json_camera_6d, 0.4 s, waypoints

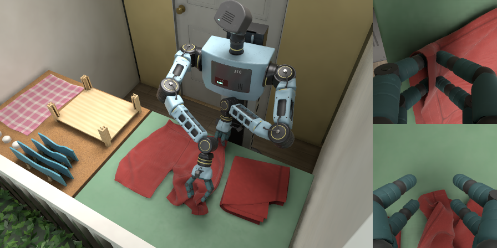R 48 300 1284, -19 97 13, -93 -22 30, 42, tips 19 -29 131, 19 29 131, -19 29 131, -19 -29 131. L 179 93 1582, -12 85 50, -49 39 -78, 0, tips 19 7 128, 19 -7 129, -19 -6 129, -19 7 129. Base. Camera 1282, -6 -67 -74
{"right": {"position": [0.048, 0.300, 1.284], "rotation": [-0.322, 0.065, -0.944, -0.928, -0.219, 0.301], "gripper": 0.042, "thumb": [0.019, -0.029, 0.131], "index": [0.019, 0.029, 0.131], "middle": [-0.019, 0.029, 0.131], "ring": [-0.019, -0.029, 0.131]}, "left": {"position": [0.179, 0.093, 1.582], "rotation": [0.862, 0.345, -0.372, -0.492, 0.388, -0.779], "gripper": 0.000, "thumb": [0.019, 0.007, 0.128], "index": [0.019, -0.007, 0.129], "middle": [-0.019, -0.006, 0.129], "ring": [-0.019, 0.007, 0.129]}, "base": [0.000, 0.000, 0.000]}

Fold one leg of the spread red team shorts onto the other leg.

{"right": {"position": [0.048, 0.335, 1.344], "rotation": [-0.461, 0.025, -0.887, -0.856, -0.275, 0.437], "gripper": 0.034, "thumb": [0.019, -0.026, 0.131], "index": [0.019, 0.026, 0.131], "middle": [-0.019, 0.026, 0.131], "ring": [-0.019, -0.026, 0.131]}, "left": {"position": [0.179, 0.093, 1.582], "rotation": [0.861, 0.345, -0.373, -0.493, 0.388, -0.779], "gripper": 0.000, "thumb": [0.019, -0.010, 0.119], "index": [0.019, 0.021, 0.110], "middle": [-0.019, 0.021, 0.110], "ring": [-0.019, -0.021, 0.111]}, "base": [0.000, 0.000, 0.000]}
